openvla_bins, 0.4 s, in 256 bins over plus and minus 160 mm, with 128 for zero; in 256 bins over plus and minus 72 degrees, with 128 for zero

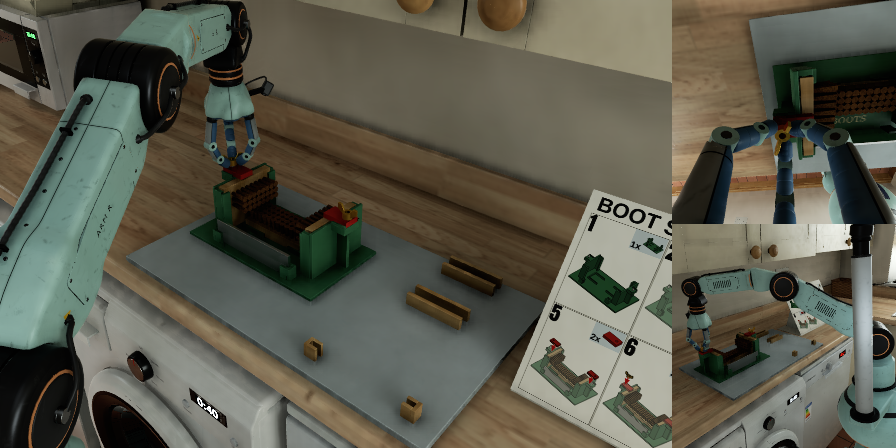R -196 -128 1164, -1 84 54, 25 53 -81, 17, tips 0 -17 146, 12 7 146, -15 10 147. Base. Camera 658, 2 -85 -53

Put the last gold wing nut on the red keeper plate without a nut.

128 122 124 128 128 128 159 128 100 129 154 144 129 103 142 128 128 128 128
